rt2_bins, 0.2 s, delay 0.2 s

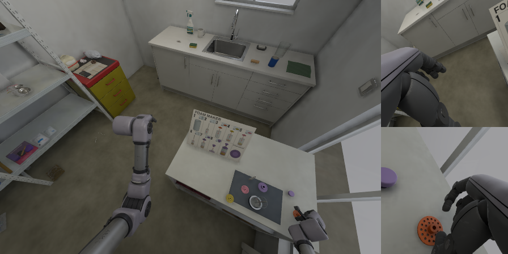R 255 -650 32, 1 -5 -100, 34 -94 5, 20, tips 16 22 108, 23 70 109, 5 43 74, -11 40 66, -27 38 59. L 564 264 342, 0 0 -100, -100 0 0, 96, tips 15 12 123, 26 -105 124, 5 -106 125, -16 -106 122, -40 -102 103. Base. Camera 229 8 942, 53 6 -85, 11 -99 0

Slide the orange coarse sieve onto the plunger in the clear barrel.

0 128 127 117 128 128 128 223 128 129 128 128 127 128 128 128 128 128 128 128 128 128 128 128 128 128 128 128 128 0 128 128 128 128 128 128 128 128 128 128 128 128 128 128 128 128 128 128
